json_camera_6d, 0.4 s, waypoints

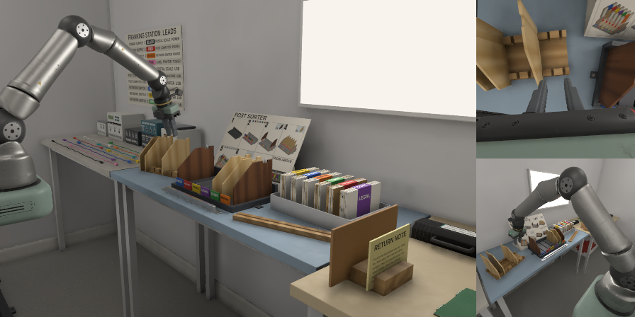R -271 -106 1671, 18 88 43, 78 13 -61, 26. Base. Camera 1238, 0 -98 -21
{"arm": {"position": [-0.271, -0.106, 1.671], "rotation": [0.592, -0.447, 0.670, 0.784, 0.130, -0.606], "gripper": 0.026}, "base": [0.000, 0.000, 0.000]}

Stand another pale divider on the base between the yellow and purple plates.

{"arm": {"position": [-0.305, -0.092, 1.710], "rotation": [0.573, -0.450, 0.685, 0.800, 0.125, -0.587], "gripper": 0.026}, "base": [0.000, 0.001, 0.000]}
